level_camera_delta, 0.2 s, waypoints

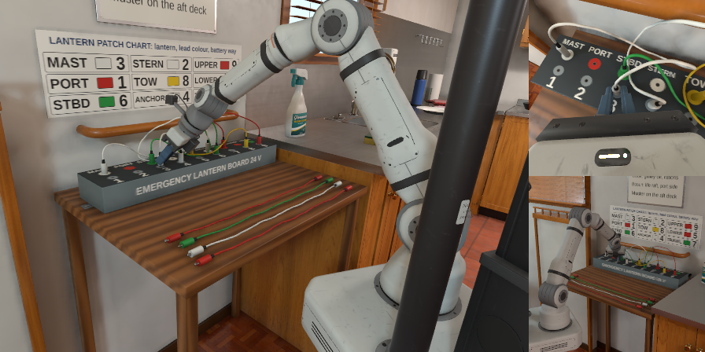R -266 298 937, -62 76 17, 27 0 96, 13. Base. Camera 392, 2 33 94, 100 -6 0

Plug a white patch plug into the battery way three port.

R500511500500500499493 B500500500
